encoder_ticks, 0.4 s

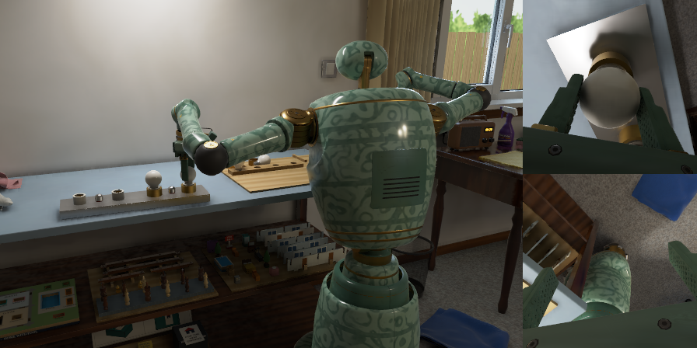R joints 138 72 -105 112 -119 125 16, 459 -369 171, 0 1 -100, -33 -94 -1, 110. L joints -52 60 85 119 139 -137 115, 273 558 87, 0 0 -100, -90 44 0, 51. Torso joints 185. Base. Camera -1203 734 522, 92 -27 -28, -28 -96 1
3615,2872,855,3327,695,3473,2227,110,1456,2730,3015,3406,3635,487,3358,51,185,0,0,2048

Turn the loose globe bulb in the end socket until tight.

3603,2872,863,3326,692,3472,2227,110,1533,2723,2972,3406,3666,415,2812,42,186,0,0,2048
